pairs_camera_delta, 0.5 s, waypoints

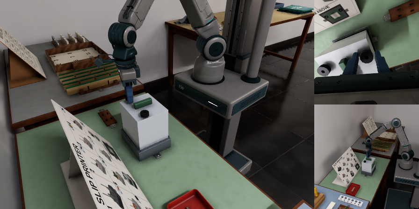R -103 -30 802, 2 83 55, -27 -53 80, 37. Base. Camera 610, -2 -83 -55

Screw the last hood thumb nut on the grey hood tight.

position x=+0 y=-1 z=+0 rotation rx=-0.1 ry=+0.0 rz=+0.1 grip=-37
